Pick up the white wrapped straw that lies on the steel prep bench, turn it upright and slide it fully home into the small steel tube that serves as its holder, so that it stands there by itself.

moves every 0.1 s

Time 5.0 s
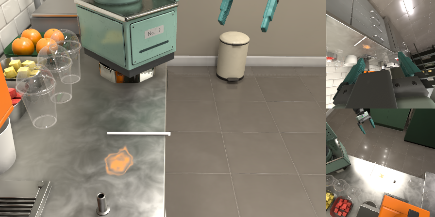C534 R545568446468578445585498448094e505466475

R500500500500500500488
R495502498500502500500
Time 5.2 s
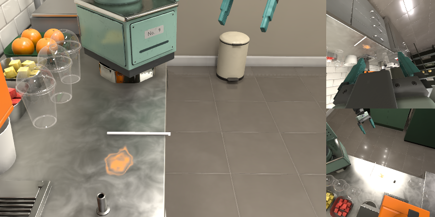C534 R545568446468578445585498448085e505466475

R487504494499505501479
R474510487499510502500
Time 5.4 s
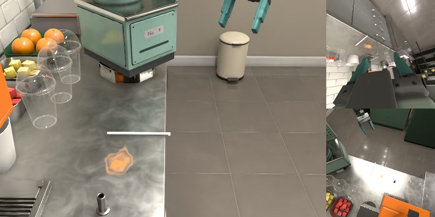C534 R542569444465577446583498444071e505466474

R462517481498514503489
R455523477498517503500
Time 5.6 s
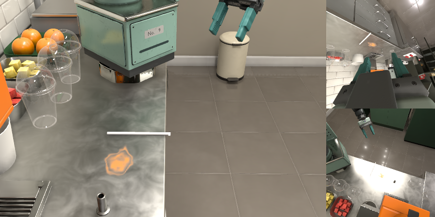C534 R535572441460576449578499437060e504467472

R454528477498519503488
R455531478498519503500
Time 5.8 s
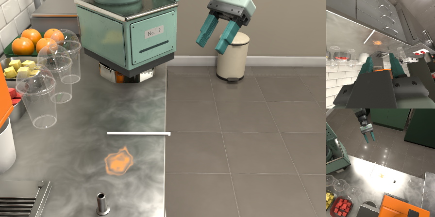C534 R523579435449574455566500425048e504470467

R457533479498519504489
R459535480498519504500
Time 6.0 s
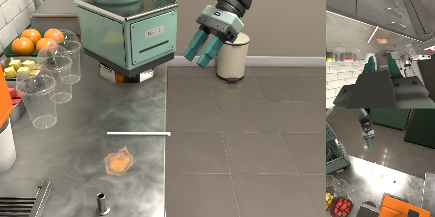C534 R514586431441572462555501417037e504475462

R461536481498519504490
R463537483498519504500
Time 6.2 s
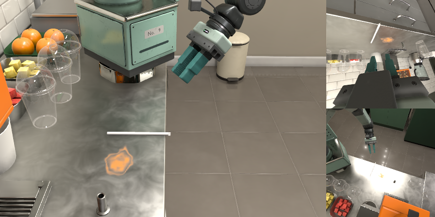C534 R506594427435569470543501410027e504481456

R466537486498519504500
R469536488498519504500
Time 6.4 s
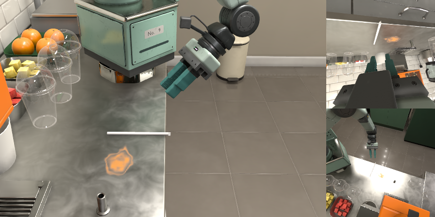C534 R499602424429567478530501405027e504489450

R472533491499519504500
R475531493499519503500
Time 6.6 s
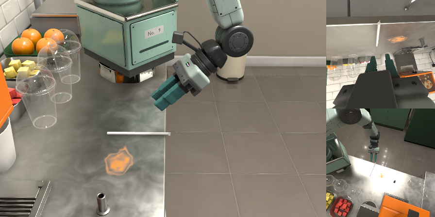C534 R493609423424565488516501401027e504497445

R479528496499518503500
R483524498499514503500
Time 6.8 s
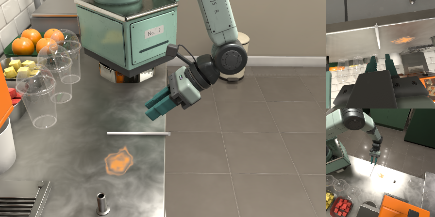C534 R489615422422563498503500400027e503503441

R489516500499508502500
R494509500500504501500
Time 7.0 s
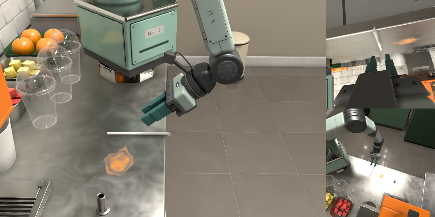C534 R487618422421562501498500400027e502508439

hold
R500500500
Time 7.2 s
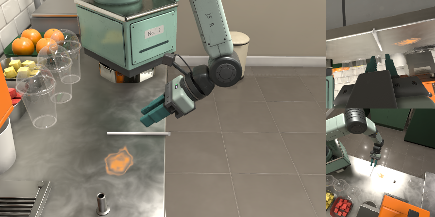C534 R487618422421562502497500400027e502509438

hold
R500500500500500500493
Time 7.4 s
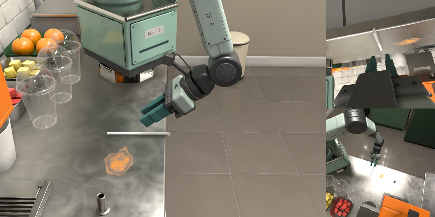C534 R487618422421562502498500400027e502509439

R497504499
R492511500
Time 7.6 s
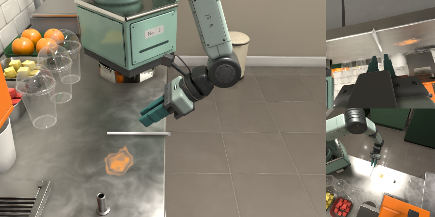C534 R486619422421562502497500400020e502509438

R489516500
R488519500
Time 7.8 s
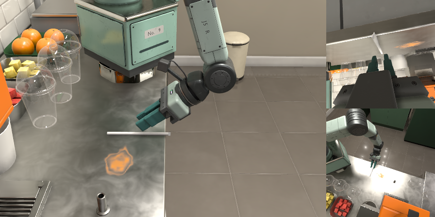C534 R483623422421562502497500400020e501511437

R491517499499499499500
R494512500
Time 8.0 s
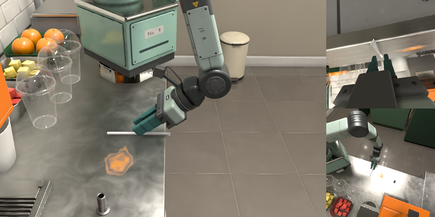C534 R481626422422562501498500400020e501514436

R497507500
hold
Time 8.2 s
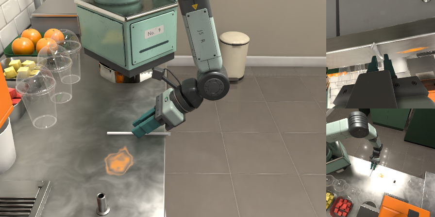C534 R481628422422562501498500400020e501515436

R500502500
hold
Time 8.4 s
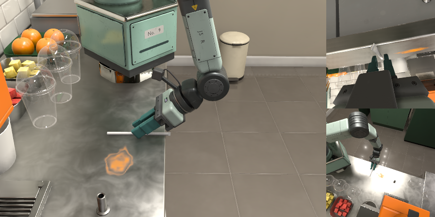C534 R481628422422562501498500400020e501515436

hold
R500500500500501500490
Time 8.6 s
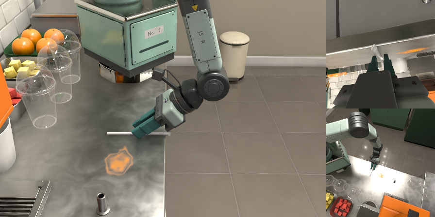C534 R481628422422562501498500400020e501516436

hold
R500500500500500500500
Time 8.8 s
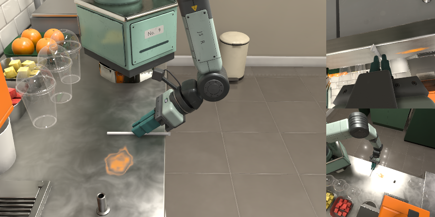C534 R481628422422562502497500400009e501516436

hold
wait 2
R500499500500500500504
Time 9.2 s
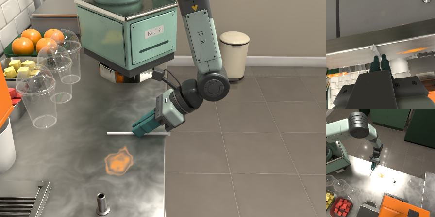C534 R481628422422562501498500400009e501516436

hold
hold
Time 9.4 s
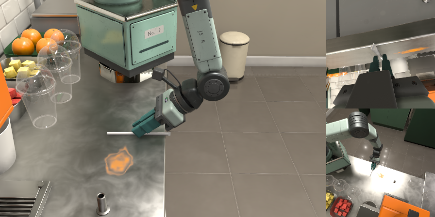C534 R481628422422562501498500400013e501515436

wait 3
R500501500500500500496
hold
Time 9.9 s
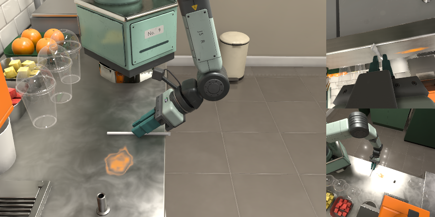C534 R481628422422562502498500400013e501516436

hold
hold
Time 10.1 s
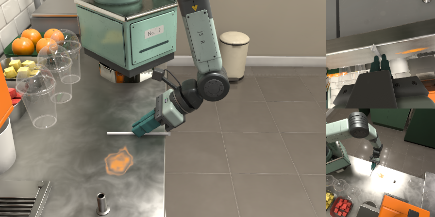C534 R481628422422562501498500400008e501516436

hold
hold
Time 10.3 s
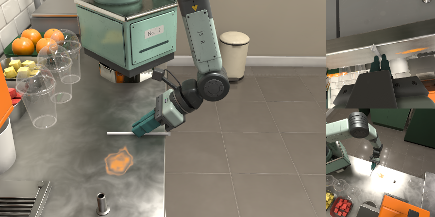C534 R481628422422562501498500400008e501516436

R499493500499500500500
R499487499497500500500
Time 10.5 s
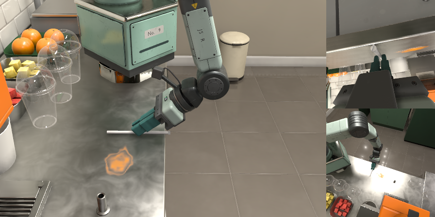C534 R481626422422562501498499400008e501515436

R500482498490501500500
R499479497484501499500
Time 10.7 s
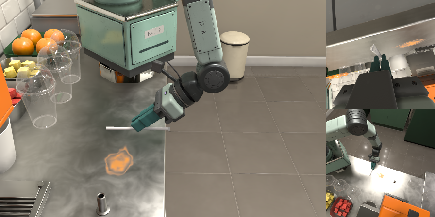C534 R481622422422562496497490401008e502511438

R499477494481501498500e504473512
R498477492481502497500e502474512
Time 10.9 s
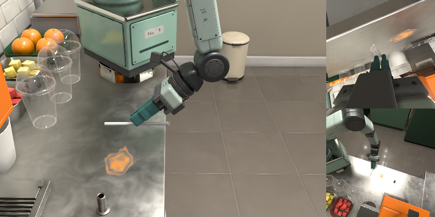C534 R480617420423562488496477403008e503505440

R497479490481502496500
R497480488481502494500
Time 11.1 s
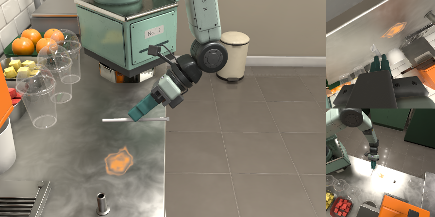C534 R480614419424562482494466406008e504500443

R497482486481502493500
R496482485482502493500
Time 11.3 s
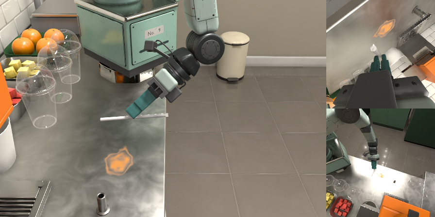C534 R479609415427563473490451413008e504495446

R495483484483502492500
R495485482483502490500
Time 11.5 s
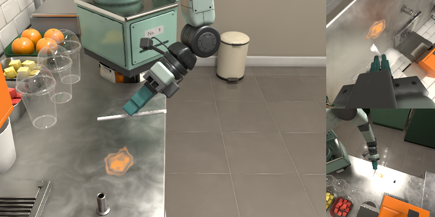C534 R478606411431563466486441420008e503491448

R495486480483502489500
R496487480484502489500
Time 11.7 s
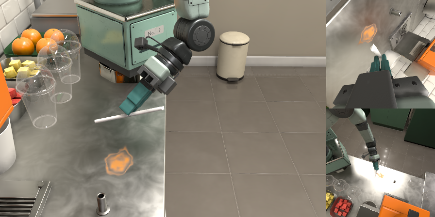C534 R477603407435564459480433428008e502488449

R495487479485502488500
R495488477485502486500
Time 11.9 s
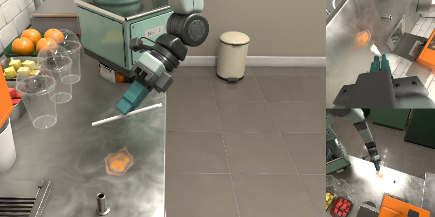C534 R475600403440565453472428436008e500485450

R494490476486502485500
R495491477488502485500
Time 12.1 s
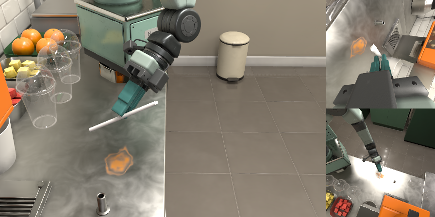C534 R474598398446566447463426444008e497482451

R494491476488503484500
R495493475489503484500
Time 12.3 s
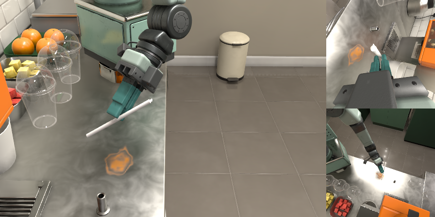C534 R473597394451567444456425450008e493480450

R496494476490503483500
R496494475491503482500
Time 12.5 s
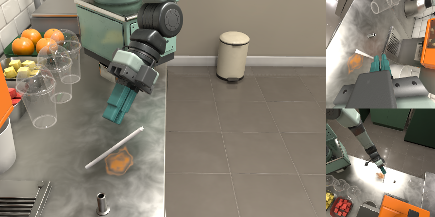C534 R472595388460568439443429458008e488479450

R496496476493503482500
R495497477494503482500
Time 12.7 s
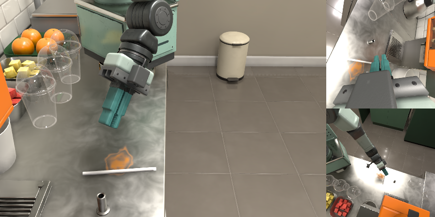C534 R471595383467570436434435463008e482478449

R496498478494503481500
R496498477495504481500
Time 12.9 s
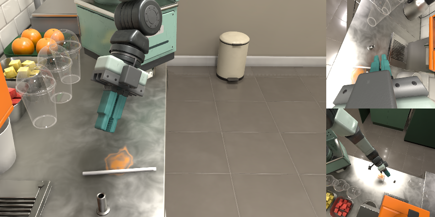C534 R470594378475571434425443468008e475478447

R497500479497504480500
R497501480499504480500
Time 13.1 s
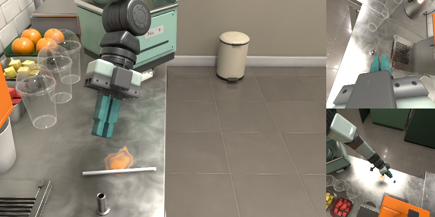C534 R469594374483572433416454471008e467479446

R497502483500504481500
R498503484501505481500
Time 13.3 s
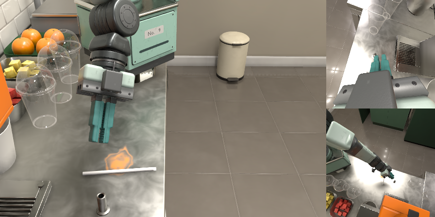C534 R469595370491574433410466474008e459480445

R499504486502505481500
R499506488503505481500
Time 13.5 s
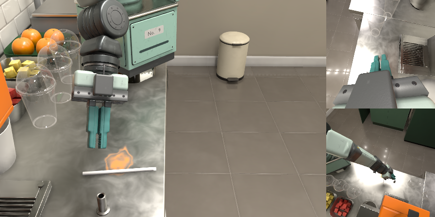C534 R468595368497575434406476477008e452482445

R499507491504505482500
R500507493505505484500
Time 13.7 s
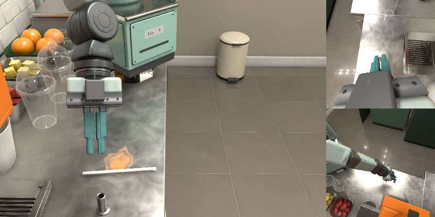C534 R468597365506577437402492481008e445485444

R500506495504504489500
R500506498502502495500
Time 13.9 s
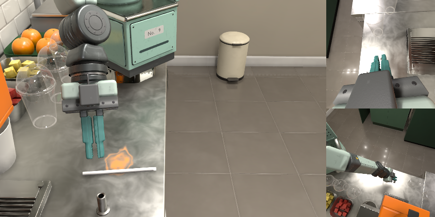C534 R468598364510579439401499483008e441487444

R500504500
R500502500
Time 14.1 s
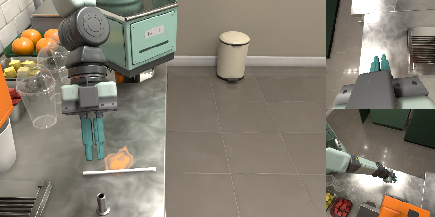C534 R468599364510579439401500484008e440488444

hold
hold
R501500501499499502512
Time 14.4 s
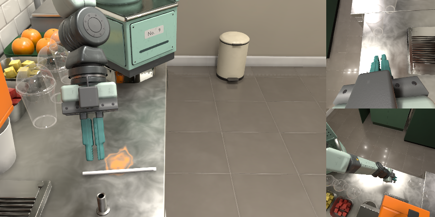C534 R468599364510578439401499483008e440488443

R502501503499497506523
R503502505498495511500
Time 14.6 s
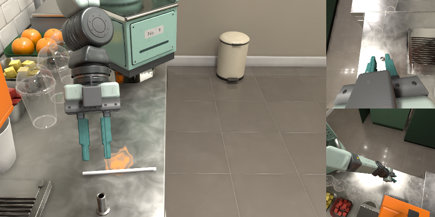C534 R469599365507578438402494481031e442487443

R504503507497493515517
R505503508497493517500
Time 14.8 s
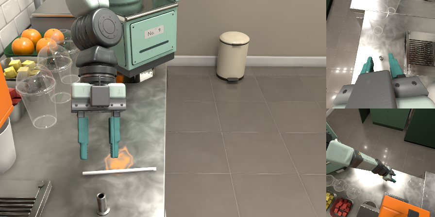C534 R470600367502578437405482476043e446486443

R505503508498493517500
R505503508499493518500
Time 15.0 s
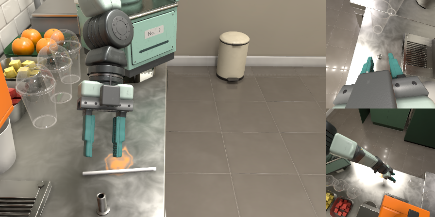C534 R471601368497577436408473473043e453485442

R505504508500493518500
R506504508501493518500
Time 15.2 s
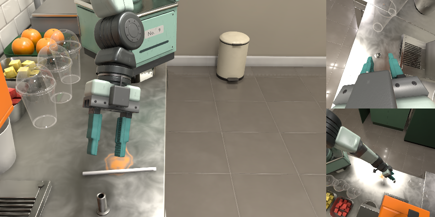C534 R472602370489576436415459467043e461485442

R505504508502494518500
R505504509503494518500
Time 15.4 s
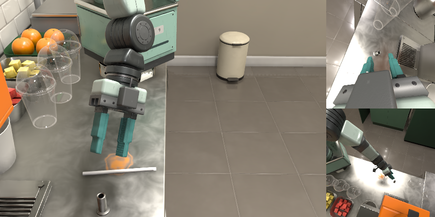C534 R473602372482575437423449462043e469485442

R505505509503494518500
R505505508504494518500
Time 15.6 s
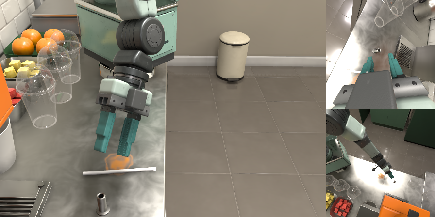C534 R474603373475574437432441457043e476486442

R506505508505494518500
R505505508506495517500
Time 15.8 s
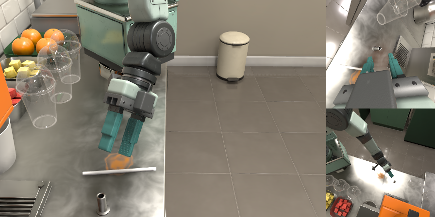C534 R475604375470573439439436453043e484487443

R505506509507495517500e537510507
R504505509508495517500e533510507
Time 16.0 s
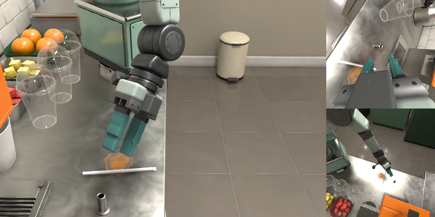C534 R476606377462572442452431446043e491489444

R505506509509495517500
R504505507509496516500
